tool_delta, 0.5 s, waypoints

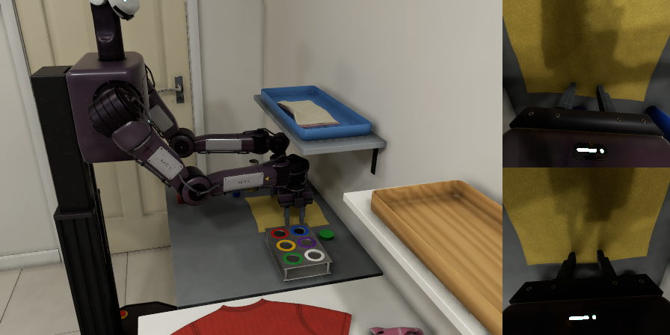R 144 776 1239, 0 100 0, 98 0 20, 40. L 102 776 1442, 1 100 0, -98 1 -20, 40. Base. Camera 797, 0 42 91, 100 1 0

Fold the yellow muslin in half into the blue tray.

R500500509 L500500509500500500500 B500500500
